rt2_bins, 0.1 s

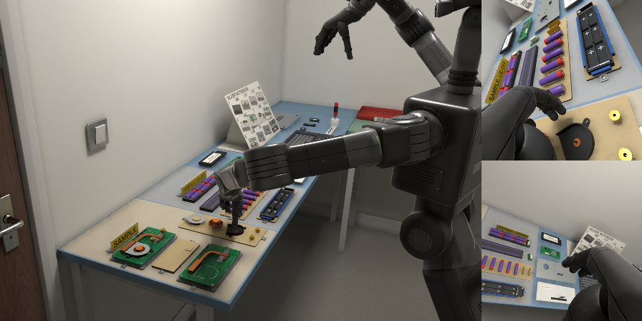R 370 8 551, 0 0 -100, 100 0 0, 96, tips 15 -12 123, 21 106 124, 4 106 125, -13 107 122, -28 104 102. L 473 304 43, 0 0 -100, -67 74 -1, 69, tips 15 -5 124, 23 -88 125, 7 -88 125, -10 -40 66, -22 -39 60. Base. Camera -377 1147 725, 65 -66 -37, -70 -71 3

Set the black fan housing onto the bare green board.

0 128 128 128 128 128 128 0 128 128 128 128 128 128 128 128 128 128 128 128 128 128 128 128 128 125 128 129 128 73 128 128 128 128 128 128 128 128 128 128 128 128 128 128 128 128 128 128
